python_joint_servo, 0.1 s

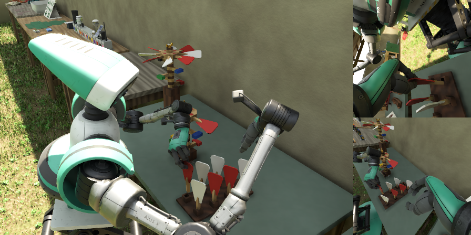R joints 81 48 -32 94 -74 98 -173, 471 -172 1135, -32 27 -91, 65 76 0, 24, tips 15 27 124, 24 66 125, 7 66 125, -9 40 66, -21 39 59. L joints 36 42 -28 131 94 -86 -81, 343 46 924, 31 -39 -87, 72 70 -6, 0, tips 14 -37 124, 24 -49 125, 6 -53 125, -10 -42 56, -22 -42 51. Torso joints 212. Base. Camera 141 -841 1629, 17 86 -48, 98 -21 -3
right.servo_j([1.407, 0.838, -0.560, 1.649, -1.290, 1.715, -3.014])
right.gripper.move(0.024)
right.move_thumb(0.015, 0.027, 0.124)
right.move_index(0.024, 0.066, 0.125)
right.move_middle(0.007, 0.066, 0.125)
right.move_ring(-0.009, 0.040, 0.066)
right.move_little(-0.021, 0.039, 0.059)
left.servo_j([0.626, 0.734, -0.487, 2.284, 1.649, -1.493, -1.417])
left.gripper.move(0.000)
left.move_thumb(0.014, -0.037, 0.124)
left.move_index(0.024, -0.049, 0.125)
left.move_middle(0.006, -0.053, 0.125)
left.move_ring(-0.010, -0.042, 0.056)
left.move_little(-0.022, -0.042, 0.051)
torso.move(0.212)
base.move(0.000, 0.000, 0.000)

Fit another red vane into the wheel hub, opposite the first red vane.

right.servo_j([1.408, 0.837, -0.561, 1.650, -1.290, 1.715, -3.013])
right.move_thumb(0.015, 0.026, 0.124)
left.servo_j([0.624, 0.758, -0.417, 2.291, 1.719, -1.498, -1.401])
left.move_thumb(0.017, -0.051, 0.119)
left.move_index(0.023, -0.045, 0.123)
left.move_middle(0.006, -0.049, 0.122)
left.move_ring(-0.010, -0.042, 0.057)
left.move_little(-0.021, -0.042, 0.051)
